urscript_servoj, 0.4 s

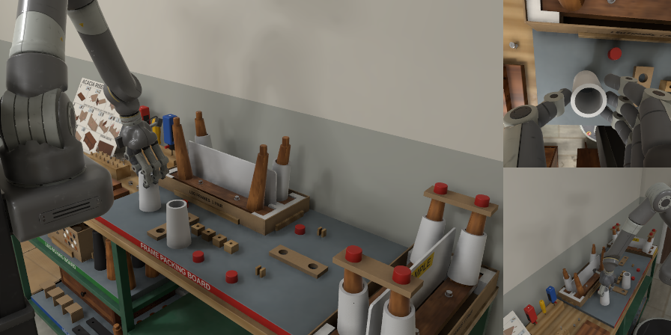R joints -59 36 -18 121 5 20 114, 436 306 924, 18 -1 -98, 10 -99 3, 51, tips 0 -36 176, 30 35 178, 0 38 178, -30 34 178. Torso joints 857. Base. Camera -206 -923 1515, 60 70 -39, 75 -66 0
servoj([-1.0317, 0.6290, -0.3161, 2.1165, 0.0920, 0.3518, 1.9897])
rq_move(170)
set_thumb([0.000, -0.036, 0.176])
set_index([0.030, 0.035, 0.178])
set_middle([0.000, 0.038, 0.178])
set_ring([-0.030, 0.034, 0.178])
set_torso([0.857])
set_base([0.000, 0.000, 0.0000])

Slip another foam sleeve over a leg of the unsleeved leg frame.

servoj([-1.1114, 0.4771, -0.4100, 2.1207, -0.0036, 0.5288, 1.9690])
rq_move(196)
set_thumb([0.000, -0.033, 0.175])
set_index([0.030, 0.033, 0.178])
set_middle([0.000, 0.033, 0.177])
set_ring([-0.030, 0.033, 0.178])
set_base([0.000, 0.000, -0.0001])
